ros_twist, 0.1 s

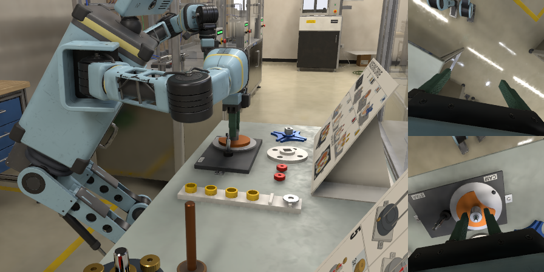R 457 -205 62, 1 0 -100, 33 94 0, 36. L 406 260 175, 0 1 -100, 0 100 1, 110. Base. Camera 310 -1318 422, 5 95 -32, 100 -5 -1

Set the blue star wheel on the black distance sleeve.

right_twist: {linear: {x: 0.049, y: 0.021, z: 0.176}, angular: {x: 0.00, y: 0.00, z: 0.13}}
right_gripper: {position: 0.036}
left_twist: {linear: {x: 0.000, y: 0.000, z: 0.000}, angular: {x: 0.00, y: 0.00, z: 0.00}}
left_gripper: {position: 0.110}
cmd_vel: {linear: {x: 0.000, y: 0.000}, angular: {z: 0.00}}
